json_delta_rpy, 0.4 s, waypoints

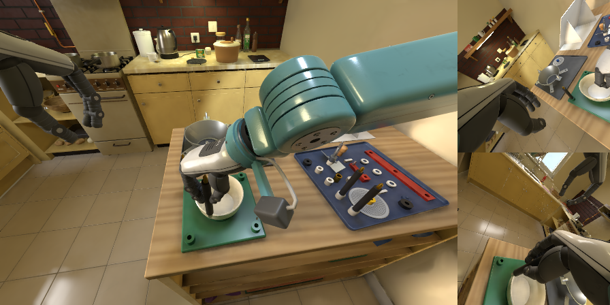R 348 48 1035, 1 3 -100, 34 94 3, 6, tips 15 35 124, 24 55 125, 7 59 126. L 383 238 1162, 0 1 -100, -99 14 0, 25, tips 15 -27 124, 23 -66 126, 6 -67 125. Base. Camera 180 3 1300, 74 2 -67, 3 -100 0

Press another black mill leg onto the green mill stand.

{"right": {"position": {"x": -24.7, "y": 52.9, "z": -45.5}, "rotation": {"roll": 0.6, "pitch": -0.3, "yaw": 0.1}, "grip": 0.00, "thumb": {"thumb_x": 1.0, "thumb_y": 17.6, "thumb_z": -6.1}, "index": {"index_x": -2.1, "index_y": -7.8, "index_z": -2.9}, "middle": {"middle_x": -1.3, "middle_y": -10.0, "middle_z": -4.1}}, "left": {"position": {"x": -0.1, "y": -0.1, "z": 0.5}, "rotation": {"roll": 0.0, "pitch": -0.1, "yaw": 0.0}, "thumb": {"thumb_x": -0.1, "thumb_y": 0.4, "thumb_z": 0.4}, "index": {"index_x": 0.0, "index_y": -0.2, "index_z": 0.1}, "middle": {"middle_x": 0.0, "middle_y": -0.2, "middle_z": 0.1}}, "base": {"forward": 0.0, "left": -0.2, "turn_left": 0.0}}
